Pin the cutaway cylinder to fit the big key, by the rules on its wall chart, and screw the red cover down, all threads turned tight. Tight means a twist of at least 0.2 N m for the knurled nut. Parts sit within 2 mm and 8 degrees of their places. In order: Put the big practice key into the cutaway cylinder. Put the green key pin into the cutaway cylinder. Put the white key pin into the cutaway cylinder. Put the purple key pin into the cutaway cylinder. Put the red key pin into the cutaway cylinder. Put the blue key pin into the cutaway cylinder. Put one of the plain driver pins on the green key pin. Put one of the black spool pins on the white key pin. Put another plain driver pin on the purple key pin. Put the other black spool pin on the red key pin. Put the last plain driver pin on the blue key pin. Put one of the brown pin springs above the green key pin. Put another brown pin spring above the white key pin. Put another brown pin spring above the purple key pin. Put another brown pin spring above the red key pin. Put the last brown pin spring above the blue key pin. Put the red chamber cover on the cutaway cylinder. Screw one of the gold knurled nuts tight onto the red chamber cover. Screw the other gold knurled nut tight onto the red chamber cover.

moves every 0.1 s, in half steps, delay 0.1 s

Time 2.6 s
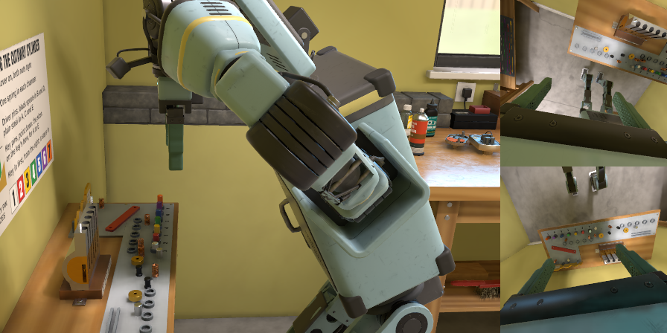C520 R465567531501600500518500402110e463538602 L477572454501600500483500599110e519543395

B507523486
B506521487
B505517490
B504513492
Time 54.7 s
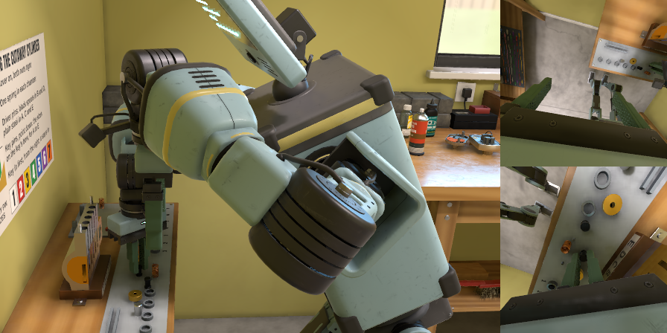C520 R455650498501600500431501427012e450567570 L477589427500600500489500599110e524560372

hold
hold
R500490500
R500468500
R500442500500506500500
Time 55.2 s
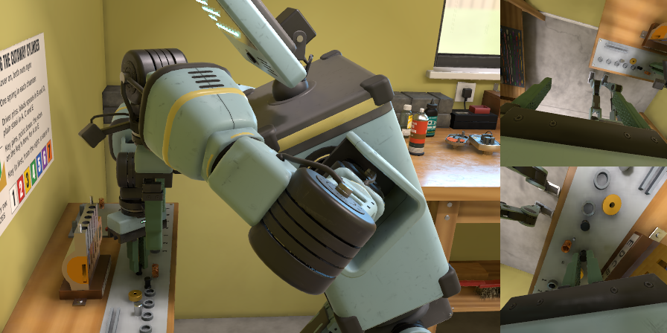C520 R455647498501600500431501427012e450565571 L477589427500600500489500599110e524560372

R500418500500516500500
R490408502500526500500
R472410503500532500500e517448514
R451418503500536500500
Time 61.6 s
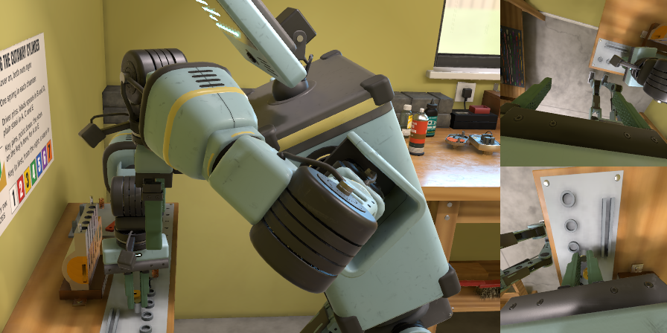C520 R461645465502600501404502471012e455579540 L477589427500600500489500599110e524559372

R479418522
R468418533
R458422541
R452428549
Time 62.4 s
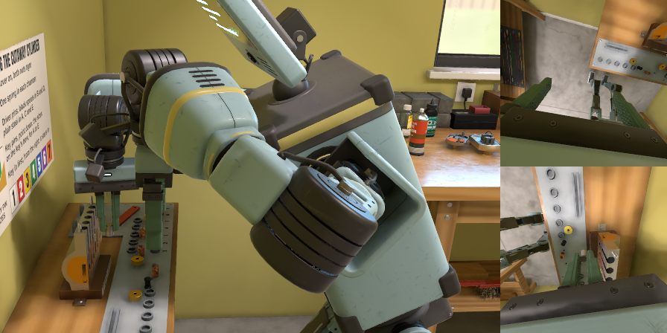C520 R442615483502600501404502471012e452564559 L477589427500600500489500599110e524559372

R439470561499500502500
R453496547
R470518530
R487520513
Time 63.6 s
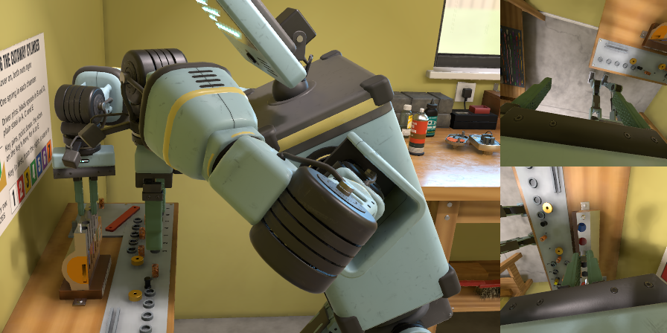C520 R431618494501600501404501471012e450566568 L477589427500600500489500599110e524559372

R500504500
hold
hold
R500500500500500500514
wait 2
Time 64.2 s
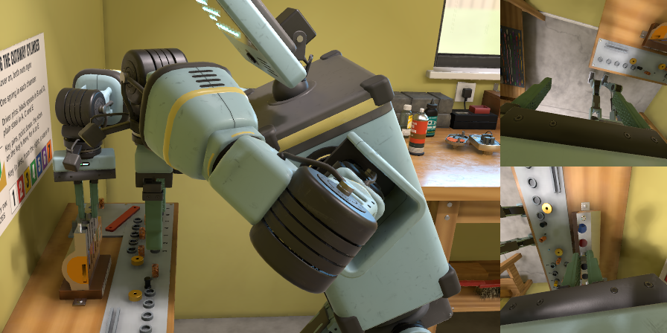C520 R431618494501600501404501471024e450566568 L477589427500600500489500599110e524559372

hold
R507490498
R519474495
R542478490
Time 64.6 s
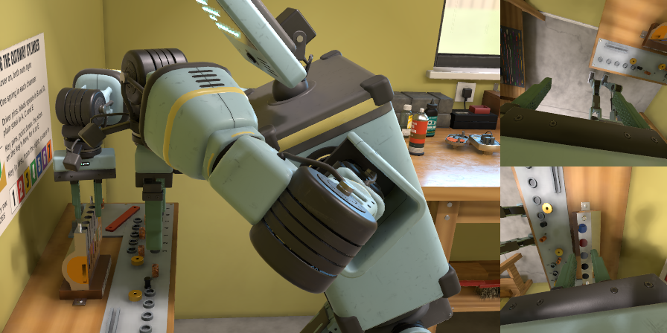C520 R432617494501600501404501471026e451565568 L477589427500600500489500599110e524559372

R571504483
R588534479
R588556479
R579574483
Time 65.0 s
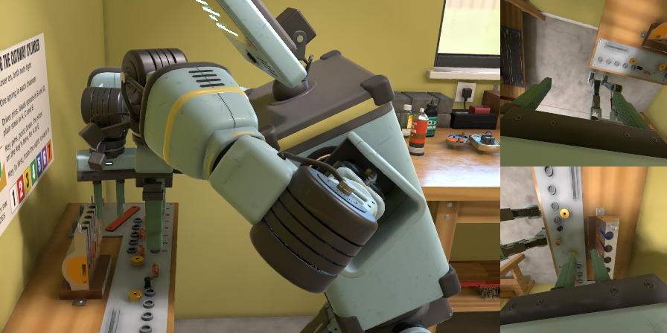C520 R448619490501600501404501471026e450566566 L477589427500600500489500599110e524559372

R567584485e496532483
R549586488e497536479
R526578493e496538489
R513556497e497528497
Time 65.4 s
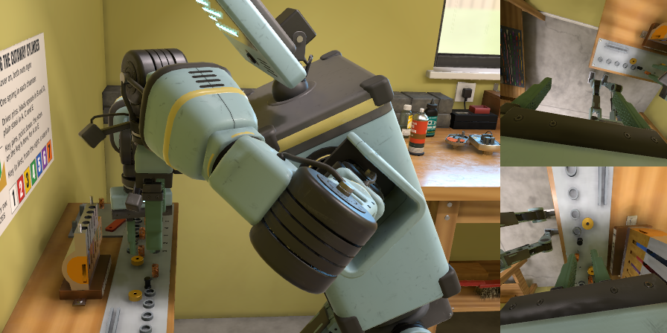C520 R460637487501600501404501471026e450574562 L477589427500600500489500599110e524559372

R506526499
hold
hold
hold
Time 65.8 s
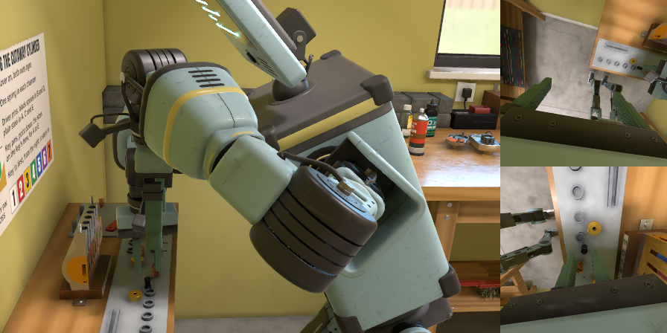C520 R462642487501600501404501471026e449575562 L477589427500600500489500599110e524559372

hold
R497500500
hold
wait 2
R500518500
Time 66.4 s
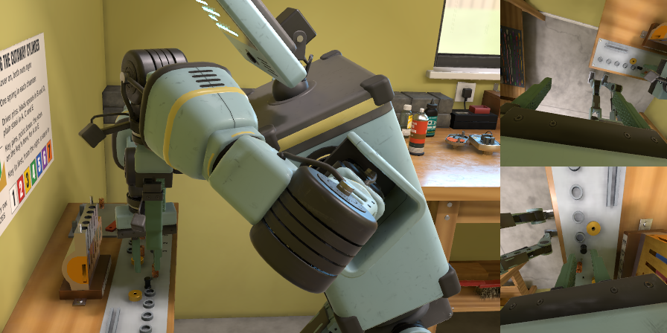C520 R461642487501600501404501471026e449575562 L477589427500600500489500599110e524559372

R500536500
R500538500
R500526500
R501514498
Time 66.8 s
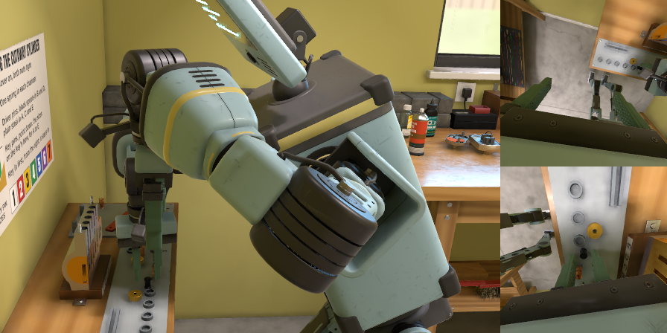C520 R461649487501600501404501471026e449579561 L477589427500600500489500599110e524559372

hold
R500500500
hold
R499500502498500499474
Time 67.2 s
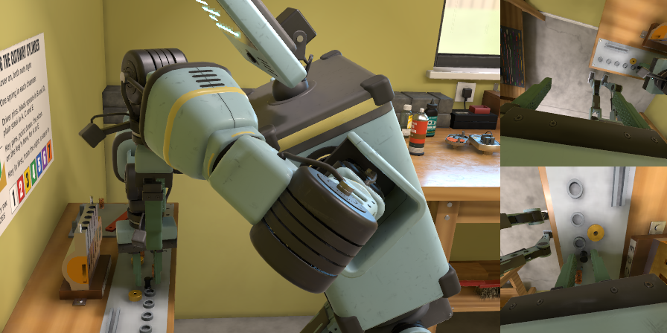C520 R461650487501600501404501471026e449580561 L477589427500600500489500599110e524559372

hold
R500500500500500500500
hold
R500496500
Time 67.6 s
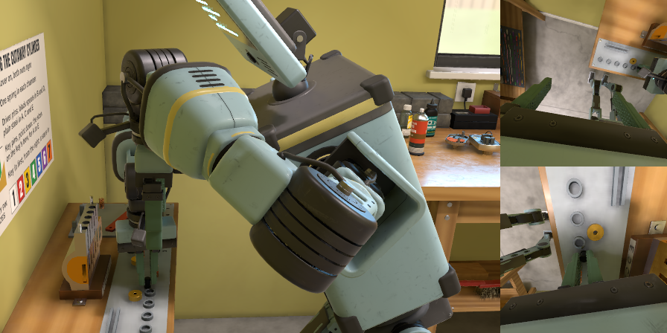C520 R461650487501600500404501471012e449580562 L477589427500600500489500599110e524559372

R500478500
R497458500
R482434500
R465420502
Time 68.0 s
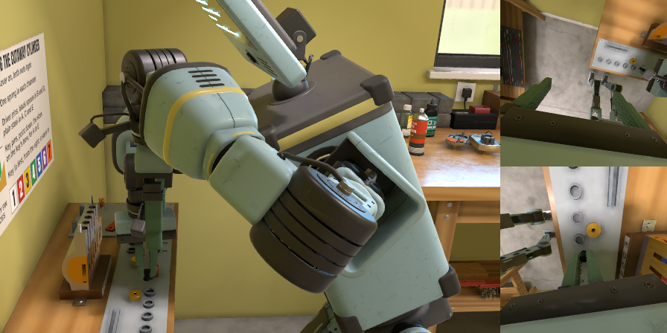C520 R460641487501600500404501471012e449575563 L477589427500600500489500599110e524559372

R452414502
R445416501
R439420501
R435426500
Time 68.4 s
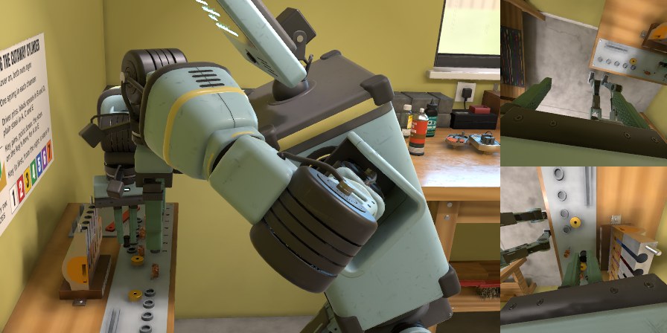C520 R448623487502600500404502471012e450567564 L477589427500600500489500599110e524559372

R431434502
R431444502
R445476501
R466506500
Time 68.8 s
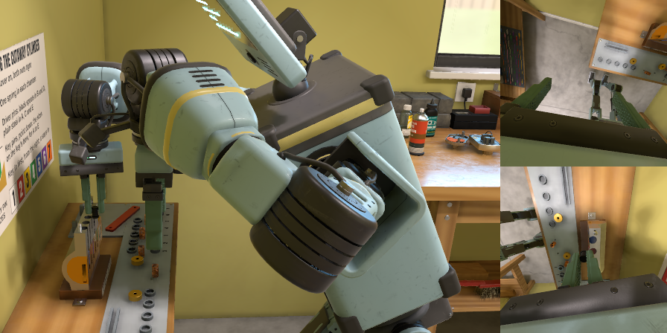C520 R434612488502600500404502471012e451564562 L477589427500600500489500599110e524559372

R484514500
R494506501
hold
hold
hold
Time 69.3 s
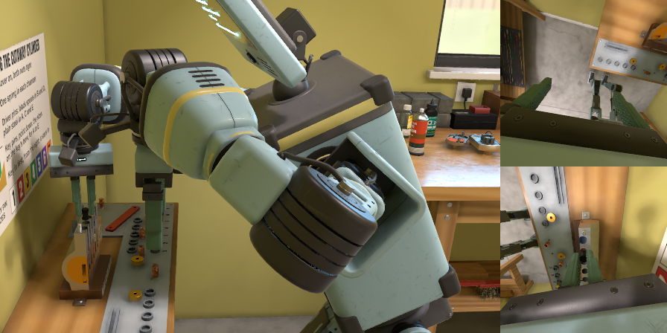C520 R432614488501600500404501471012e451565562 L477589427500600500489500599110e524559372

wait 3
R501508498
R501516498
R501520498
R500518500
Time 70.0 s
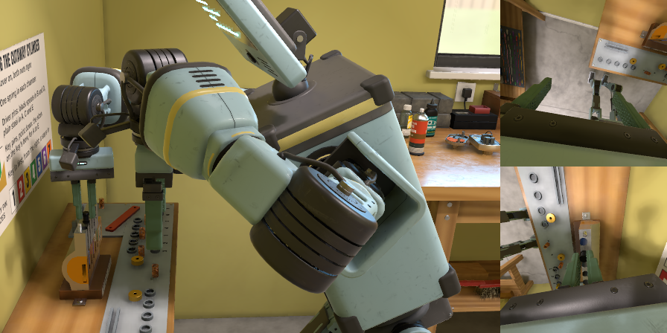C520 R432617488501600501404501471012e451566562 L477589427500600500489500599110e524559372

R501514498
hold
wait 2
R501500498500500500514
hold
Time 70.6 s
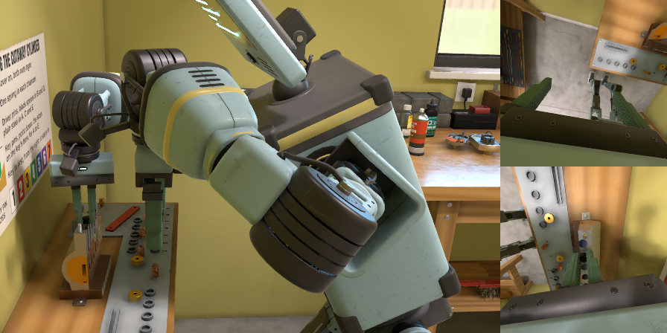C520 R432618488501600501404501471012e451567562 L477589427500600500489500599110e524559372

hold
hold
R499486504
R498460509
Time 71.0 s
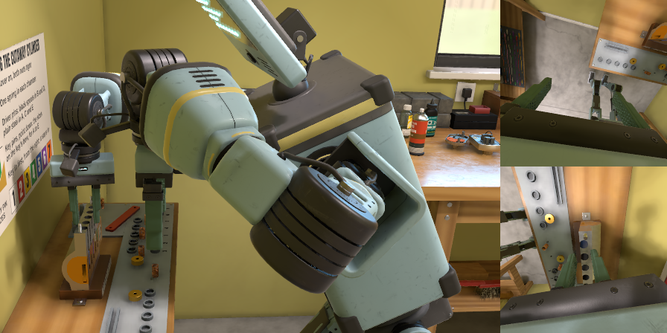C520 R432618487501600501404501471026e451566562 L477589427500600500489500599110e524559372

R493446528e505468522
R487452554e503470547
R482474578
R478500593
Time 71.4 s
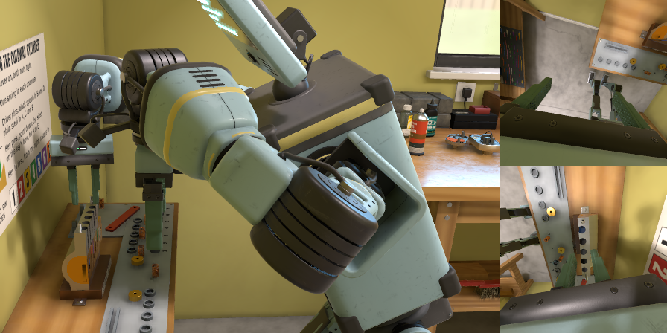C520 R430608496501600501404501471026e451561571 L477589427500600500489500599110e524559372

R476520595
R478534593
R479540589
R479544589500500500500
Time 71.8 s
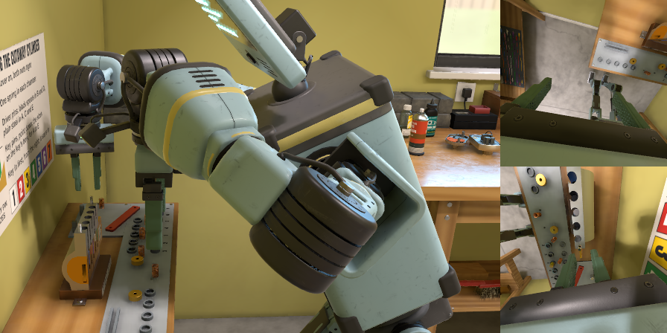C520 R425613516501600500404501471026e452566590 L477589427500600500489500599110e524559372

R479548589
R478550586e518522569
R479552581
R479554581
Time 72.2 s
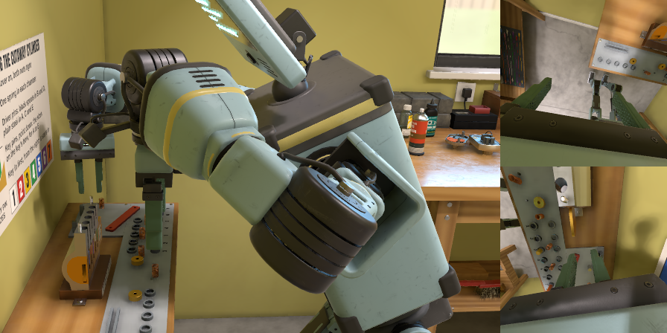C520 R420624535501600500404501471026e455571605 L477589427500600500489500599110e524559372

R481558580
R481558580
R484558570
R486552551
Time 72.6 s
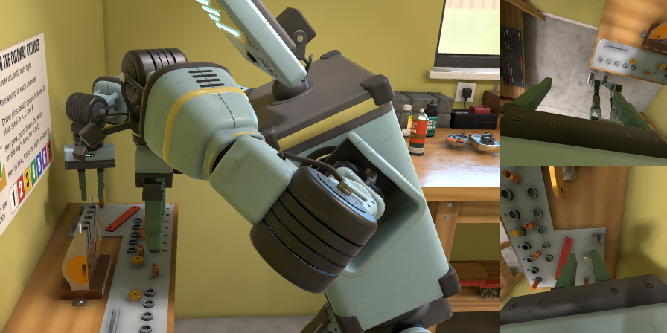C520 R416636552501600500404501471026e460578616 L477589427500600500489500599110e524559372

R492538532
R496516515
hold
hold
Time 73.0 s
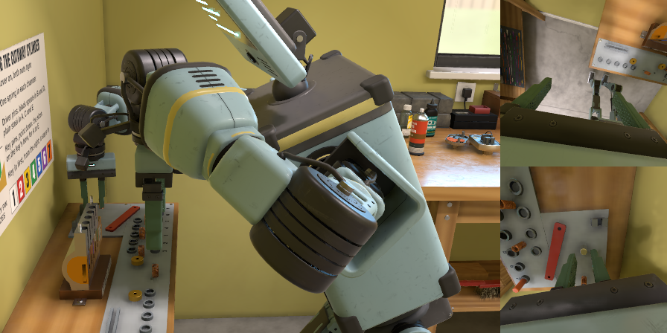C520 R415643558501600500404501471026e461581619 L477589427500600500489500599110e524559372

hold
hold
R500518500
R500536500
R502538501
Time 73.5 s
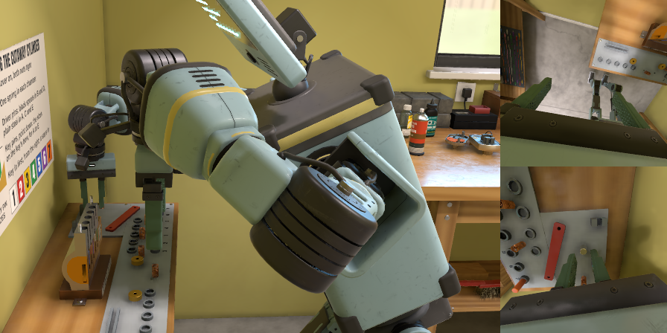C520 R415645558501600500404501471026e461583619 L477589427500600500489500599110e524559372

R500528500
hold
R500504500
hold
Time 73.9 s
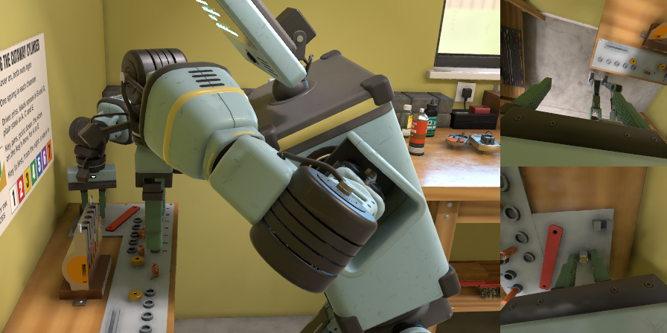C520 R415650558501600500404501471026e461584618 L477589427500600500489500599110e524559372

hold
R500500500500500500474
hold
hold
hold
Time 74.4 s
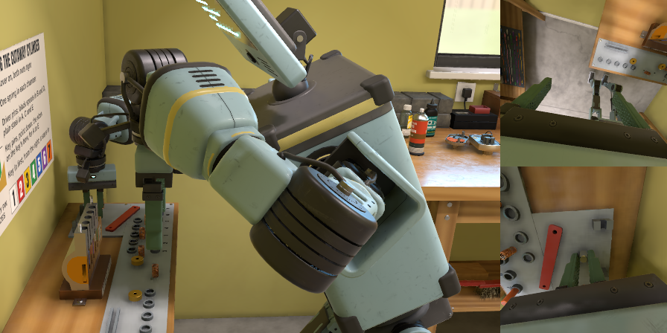C520 R415650558501600500404501471013e461584618 L477589427500600500489500599110e524559372

hold
hold
R500488500
R500468500e500478500
R502440494
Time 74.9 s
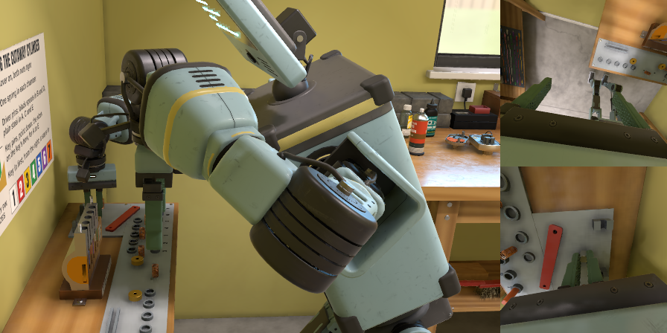C520 R415648558501600500404501471012e461582619 L477589427500600500489500599110e524559372

R506416484
R507406470
R510410454
R514420439
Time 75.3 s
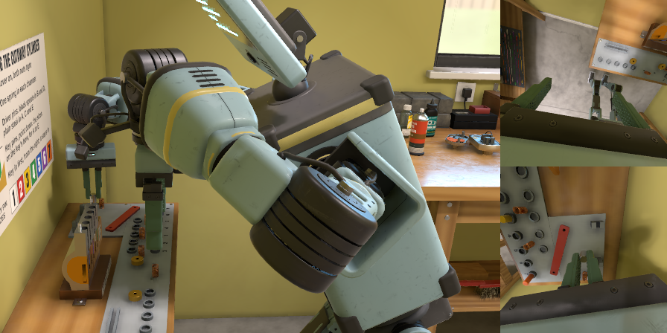C520 R416631554501600500404501471012e460574615 L477589427500600500489500599110e524559372

R517428426
R519440417e477460440
R521448411
R522458407
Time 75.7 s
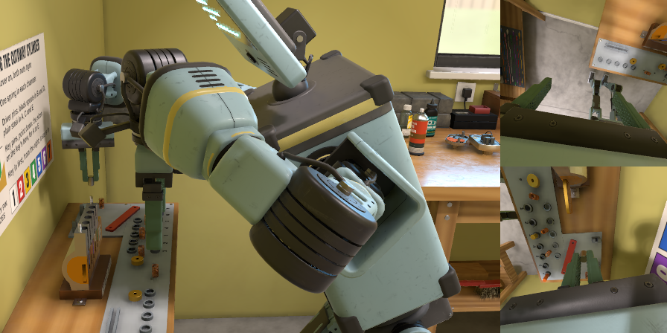C520 R420616537501600501404501471012e455566602 L477589427500600499489501599110e524559372

R522466404
R522474401
R522480399
R523488400
